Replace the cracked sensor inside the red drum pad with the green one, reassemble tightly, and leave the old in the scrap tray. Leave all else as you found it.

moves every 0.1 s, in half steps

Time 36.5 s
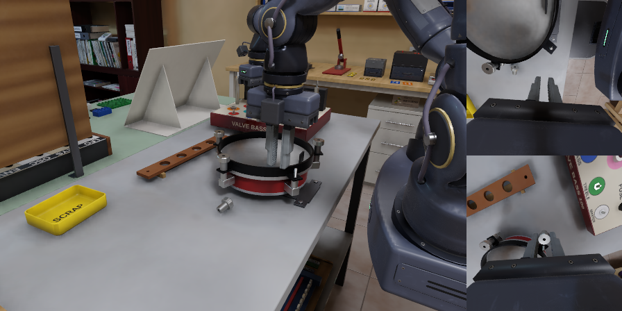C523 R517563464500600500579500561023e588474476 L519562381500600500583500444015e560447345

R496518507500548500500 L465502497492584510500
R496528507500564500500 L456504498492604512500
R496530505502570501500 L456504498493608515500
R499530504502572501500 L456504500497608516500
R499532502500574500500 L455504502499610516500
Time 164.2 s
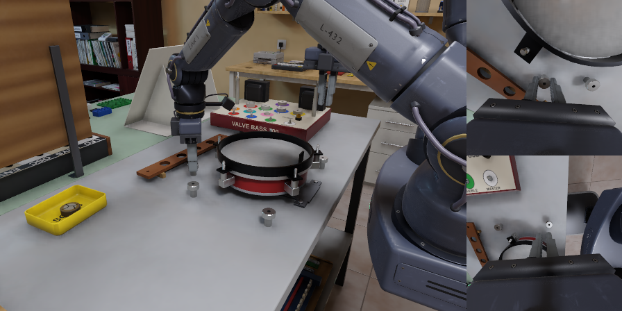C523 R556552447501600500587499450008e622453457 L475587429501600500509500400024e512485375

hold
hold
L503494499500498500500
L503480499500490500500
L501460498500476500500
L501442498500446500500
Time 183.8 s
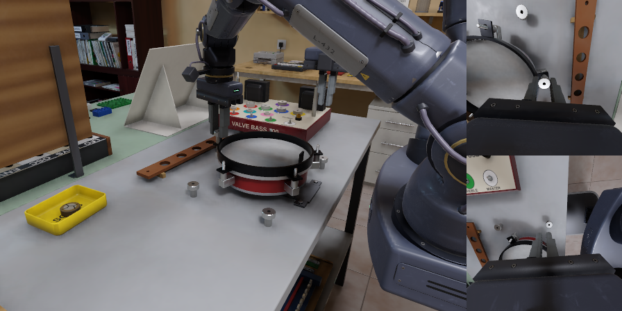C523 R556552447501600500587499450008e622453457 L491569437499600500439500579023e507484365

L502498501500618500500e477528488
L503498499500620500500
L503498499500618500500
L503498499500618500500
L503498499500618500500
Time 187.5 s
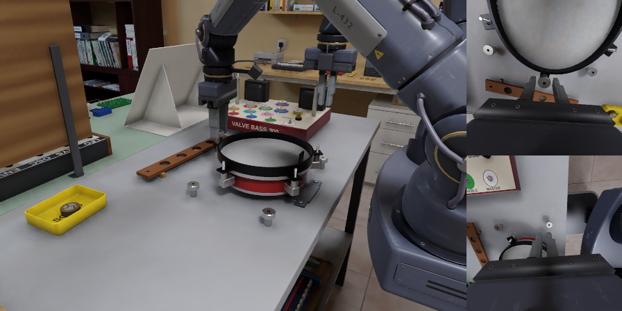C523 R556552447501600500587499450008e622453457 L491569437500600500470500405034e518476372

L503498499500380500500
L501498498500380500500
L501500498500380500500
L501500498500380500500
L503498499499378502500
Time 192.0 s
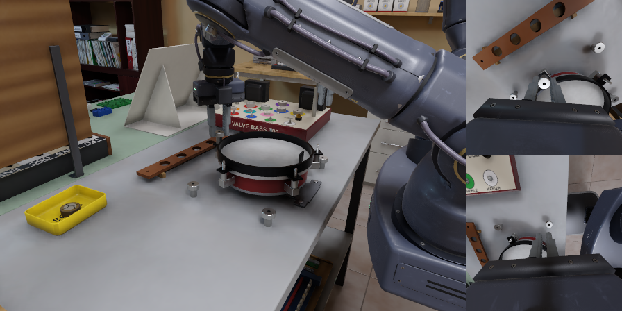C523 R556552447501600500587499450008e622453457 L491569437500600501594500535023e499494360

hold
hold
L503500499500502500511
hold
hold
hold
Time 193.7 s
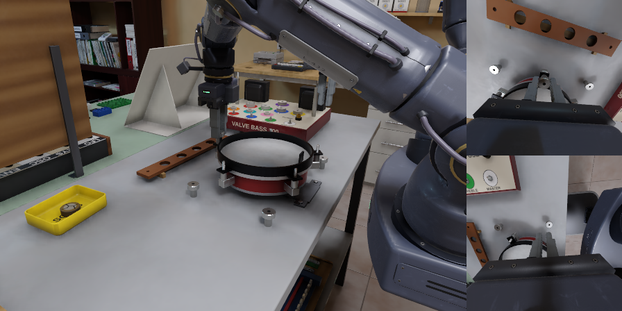C523 R556552447501600500587499450008e622453457 L491569437500600500542500591024e502489362

hold
L503498499500524500500
L503498499500566500500e489518496
L503498499500596500500
L503498499500606500500
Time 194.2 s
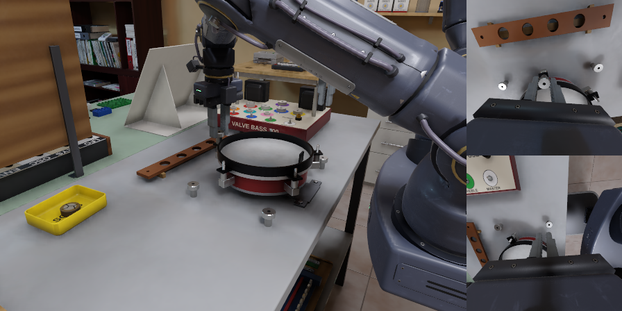C523 R556552447501600500587499450008e622453457 L491569437500600500581500559024e501492361

L503498499500584500500
L503498499500542500500
hold
hold
L503498499500504500510
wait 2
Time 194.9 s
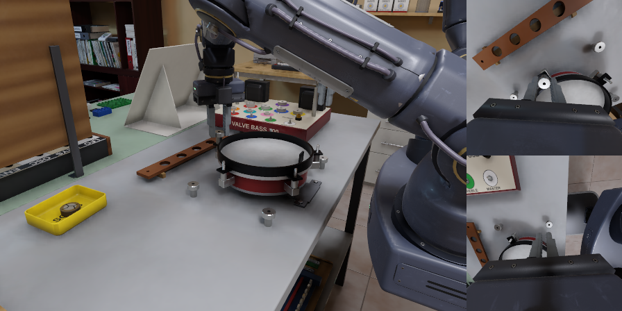C523 R556552447501600500587499450008e622453457 L491569437500600500594500535025e500494361

hold
hold
hold
R501500496500498500532 L499496497
R502502488500482500500 L499480497500492500500
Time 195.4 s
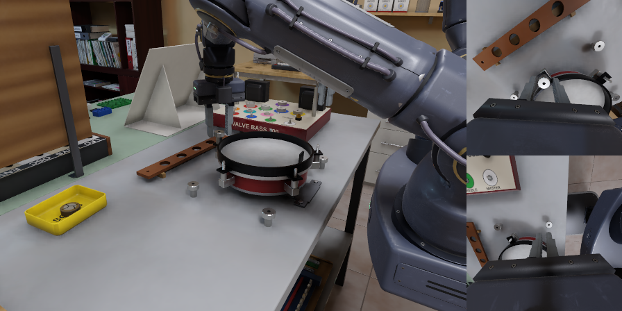C523 R556552447501600500588499452008e622453457 L491568437500600500594500535035e500494361

R505508479500464500500 L498464493502478501506
R506520475502446501500 L493466477502446501500e504478476
R505530474502432501500 L485476457500410500500
R503538480500426500500 L480488447500394500500
R504542489498428499500 L481494445500392500500
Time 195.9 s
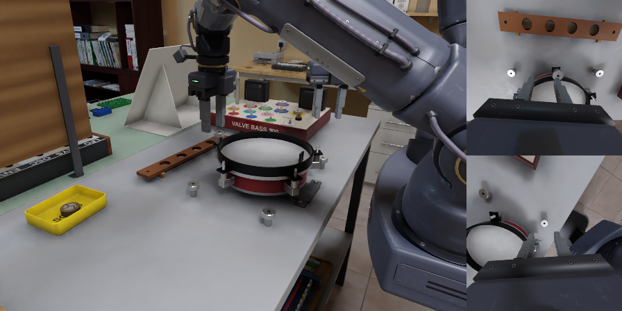C523 R557560441501600501600499507040e617454459 L487562428499600501550500587041e502486354

R503544492500426500500 L483496446500392500500
R501544496500426500500 L482498447500392500500
R501544498499428502500 L480500447500392500500
R503544499499428502500 L481500445500392500500e512476470
R503542499500428500500 L482506447500394500500
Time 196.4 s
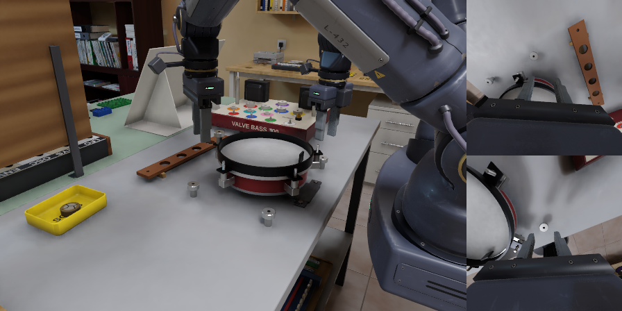C523 R557572441500600500572500570040e608459467 L482562413499600500452499588041e506477345

R501540498500432500500 L481516449500390500500
R501532498500446500500 L486528459500392500500
R503524499500458500500 L490538467500392500500
R502516501500472500500 L493546477500392500500
R502510501499482502500 L496550486500396500500
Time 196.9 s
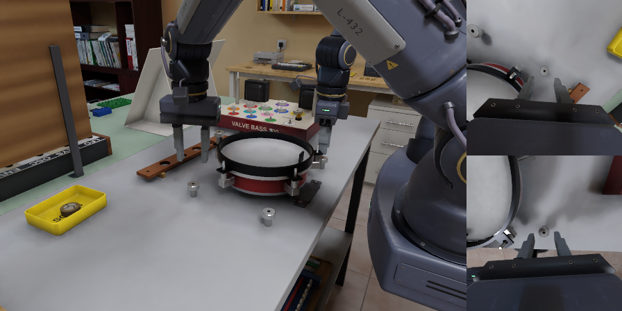C523 R557580440500600500537500593040e601465472 L478573404500600500400500505041e509474343

R502506501499488502500 L500546494500408500500
R503504499500492500500 L501538496500424500500
R501502498 L503524499500448500500
R501500498502498501500 L503514499500472500500
L503506499500484500500e495508502
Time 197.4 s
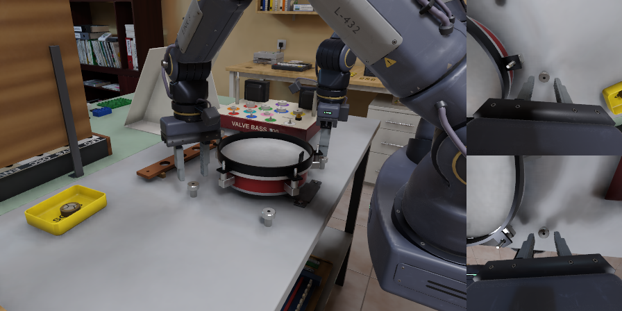C523 R557581440500600501532499595040e600466473 L478581404500600499411500454041e509475349

L501502498500492500500
hold
R500500500
L502498501500500500500
hold
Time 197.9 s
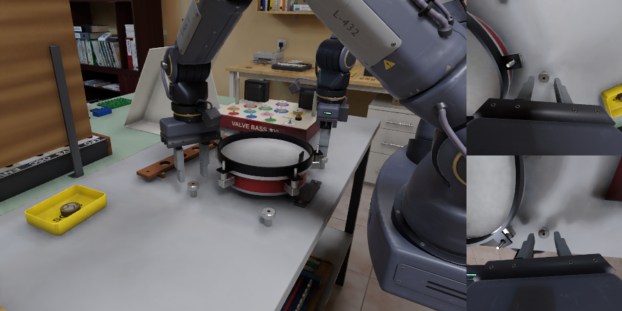C523 R557581441500600501532499595040e600466473 L478581404500600499412500452041e508476349

R503502499 L503502499
R503514499 L503514499
R501528498 L500528500
R500530500 L500530500
R500522500500500500475 L501522498500500500474
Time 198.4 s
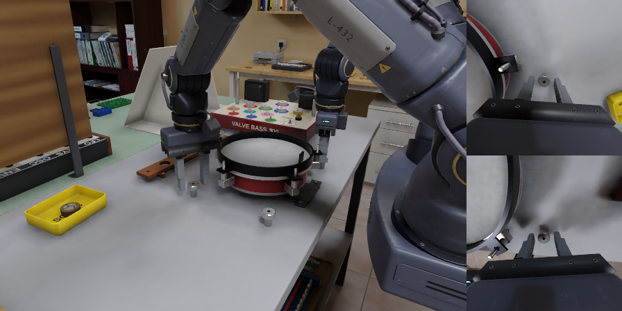C523 R556586441500600501532499595040e596468474 L478586404501600499412500452041e507478350

L503508499
L503502499
R503500499
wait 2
R503498499 L501496498500498500500
R503488499 L501482498500486500500
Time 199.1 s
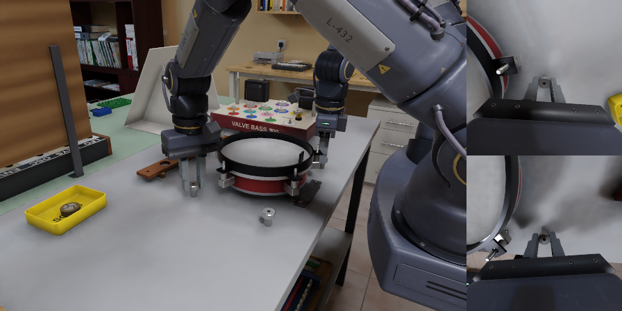C523 R557587441500600501532499595023e595469474 L478587404501600499412500452024e506479351

R501476498500496500500 L502464501499468502500
R503460499500486500500 L502452501499436502500
R502450501500472500500 L503450499500406500500
R500440500500460500500 L503450499502396501500
R499432496500454500500 L503450499500394500500
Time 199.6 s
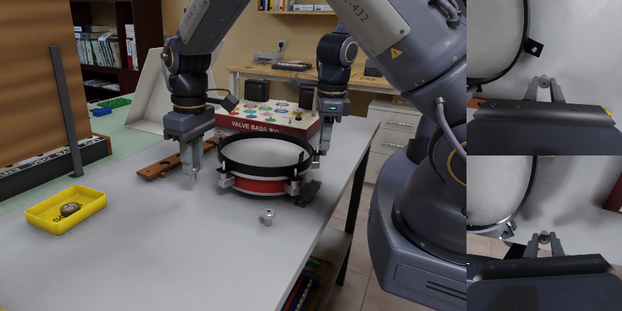C523 R556576441500600501513499599023e604464472 L478576404500600500460500408024e514471352

R498430489500452500500 L504450499500392500500
R492434480500452500500e529490495 L507452498500392500500
R482446466500452500500 L514454496500390500500
R476464452498452499500 L520456496500392500500e535472501
R476484447498456499500 L530466493500392500500e538474500
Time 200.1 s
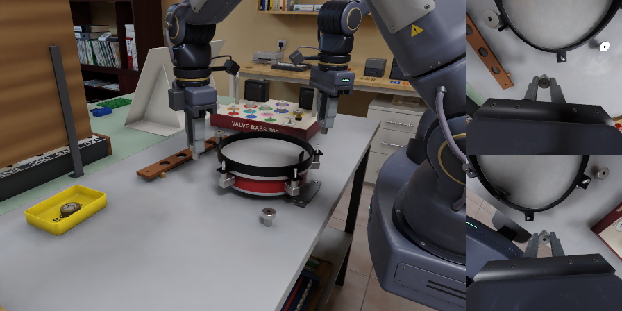C523 R553561434499600500469500595023e609462471 L481563404501600500556500417024e524462353

R476498452500462500500 L537476491500390500500e544474502
R483504464500474500500 L543486491500394500500e542476506
R489506475500482500500 L546496490500396500500e539478509
R494508485499488502500 L541504491500404500500e534484512
R499508491499494502500 L532508492498420499500e527492513
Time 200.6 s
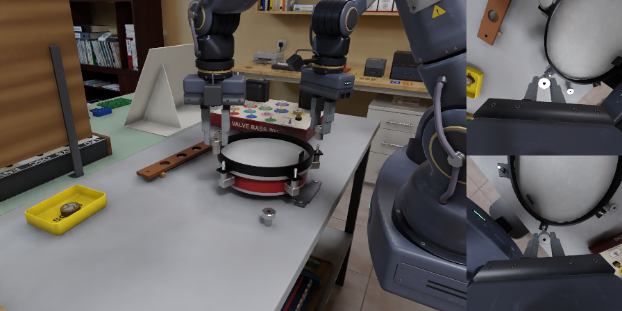C523 R548562425500600500447500585023e599466472 L492561402500600501600500501024e535456355

R499504496500496500500 L521510494498444499500
R501502498500496500500 L511508498499466502500
R501502498 L505506498500482500500
L503502499500492500500
L501500498500496500500
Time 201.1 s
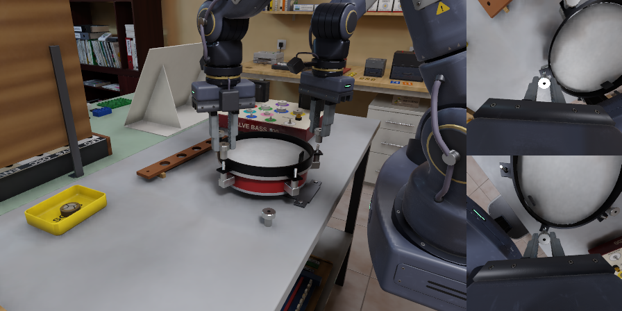C523 R548563424499600500445500583023e597466472 L495563401500600500595500532024e538456357

hold
hold
R500506500 L503506499
R501512498 L503512499
R501514498 L501512498
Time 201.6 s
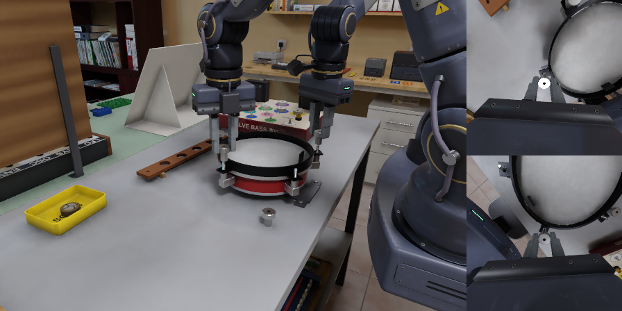C523 R548564424500600500445500583023e596467473 L495564401500600500594500533024e537456358

R501508498 L501508498
R503504499
hold
hold
hold
R500504500 L503504499
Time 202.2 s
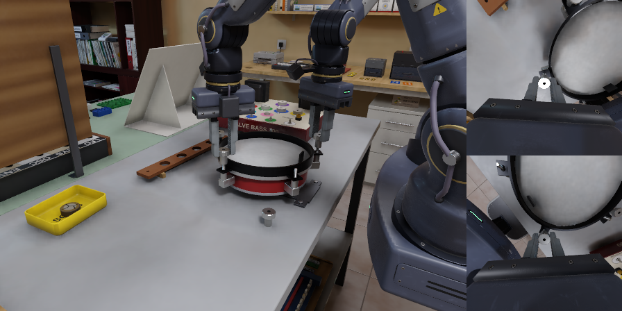C523 R548566424499600500445500583023e596467473 L495566401500600500594500533024e537456358

R501510498 L503510499
R501512498 L503512499
R503508499502506501500 L501510498500508500500
R503504499502548501500 L501504498500550500500
R502502501500594500500 L503500499500594500500
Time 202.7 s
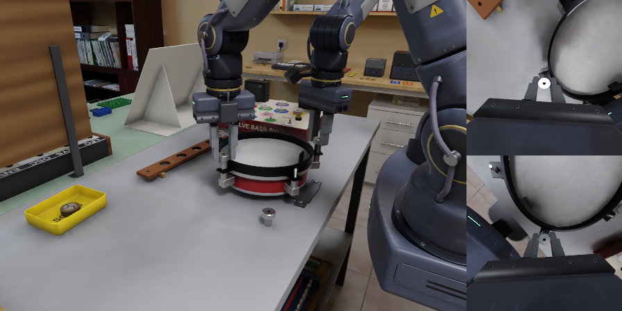C523 R548568424499600500457500590023e594467472 L495568401500600500598500518024e535457358

R502502501500618500500 L503500499500616500500
R503502499500620500500 L503500499500618500500
R503502499500622500500 L503500499501620498500
R503500499500622500500 L503500499501622498500
R503500497500622500500 L503500499501620498500
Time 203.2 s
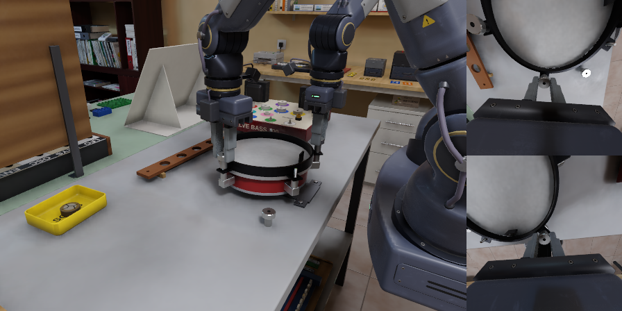C523 R548568425500600500562500579023e596461463 L495568401500600500560500420023e529459351

R503500497500620500500 L503500499501618498500e469514473
R501500496500618500500 L503500499500618500500
R501500496500618500500 L503500499500618500500
R501500496500620500500 L503500499501620498500
R499500496500622500500 L503500499501622498500
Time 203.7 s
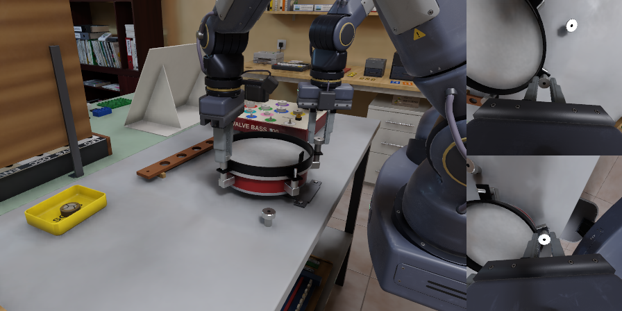C523 R548568425500600500598500478023e597457456 L495568401500600500454500411023e522462345

R499500496500620500500 L503500499500618500500
R499500496500622500500 L503500499500620500500
R499500496500618500500 L503500499498618499500
R499500497500618500500 L503500499498618499500
R497500497499620502500 L503500499500620500500e474522478
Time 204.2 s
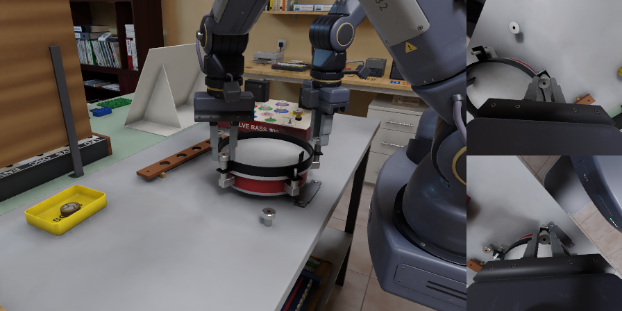C523 R549568424501600500523500403023e597453448 L495568401500600499400500502024e517466340

R497500497499622502500 L501500498500620500500
R496500499499622502500 L501500498500620500500
R498500499499618502500 L501500498500618500500
R498500499501618503500 L501500498500618500500
R498500499502618501500 L501500498500618500500
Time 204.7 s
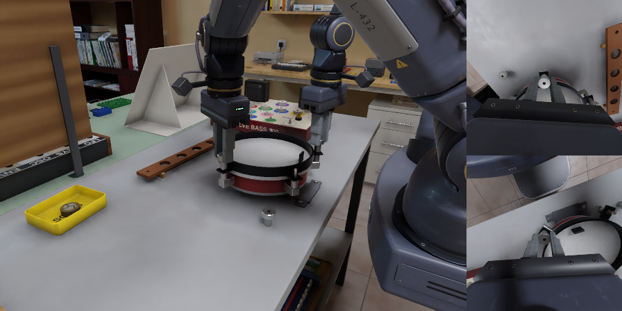C523 R549568424500600499422500437023e598451440 L495568401499600500459499591023e511471334

R497500501500620500500 L501500498500618500500
R499500502502620501500 L501500498500620500500
R499500502502622501500 L501500498500622500500e474530483
R499500502502620501500 L503500499500620500500
R502500501502618501500 L502500501500618500500
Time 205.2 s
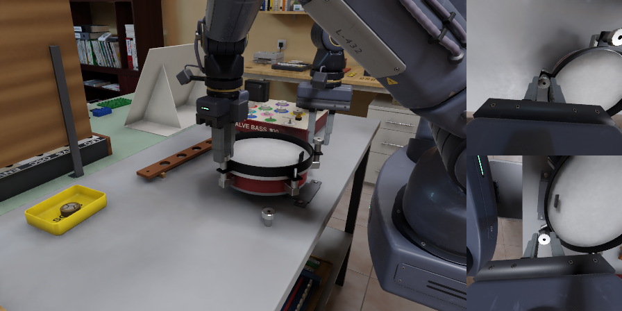C523 R548568424500600499409500542023e598449430 L495568401500600501564500577023e505478330

R502500501502614501500 L502500501500612500500
R502500501502570501500 L500498500500570500500
R502500501500526500500
L500498500500504500500
hold
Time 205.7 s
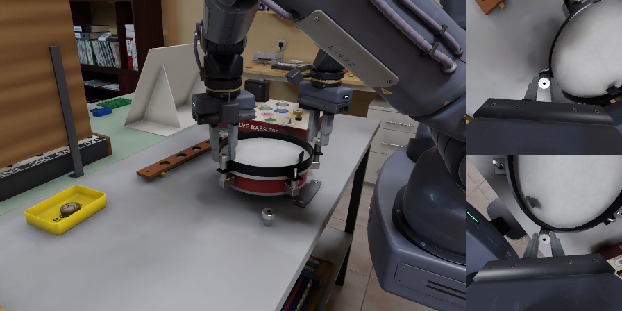C523 R548568424499600500444500583023e598449424 L495568401500600501595500533023e503481328

R502500501500500500511 L502500501500500500511
hold
hold
hold
hold
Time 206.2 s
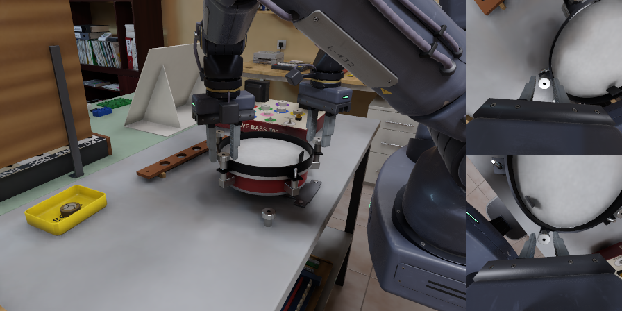C523 R548569424500600500445500583034e598449424 L495569401500600501595499533034e503481328

L503498499
R503498499502492501500 L503498499500492500500
R503498499500450500500 L503498499500450500500
R503500499500406500500 L502498501499404502500e513482511
R502500501500386500500 L502498501499386502500
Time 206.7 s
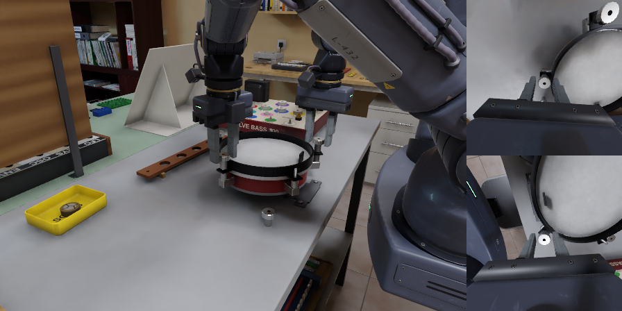C523 R548569424499600500413500549034e598449428 L495569401500600500569500572034e504479329

R502498501500380500500 L502498501500382500500
R502498501500380500500 L502498501500380500500
R502500501500382500500 L503498499500380500500
R503500499500378500500 L501498498500378500500
R503498499498380499500 L503498499500380500500
